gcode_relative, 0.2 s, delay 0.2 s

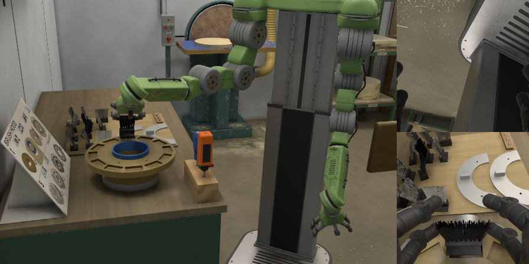R 420 -543 1040, -60 -54 -59, -63 77 -7, 43, tips 18 -30 147, 18 30 147, -18 35 147, -18 -35 147. L 88 215 556, -53 0 -85, 36 -90 -23, 126, tips 18 74 147, 18 -74 147, -18 -74 147, -18 74 147. Base. Camera 1681 339 1577, -84 -39 -37, -43 90 2

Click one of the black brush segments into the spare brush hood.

T1 G91 G1 X0.0 Y4.7 Z-3.0 A0.5 B-0.4 C-0.1 S43.7
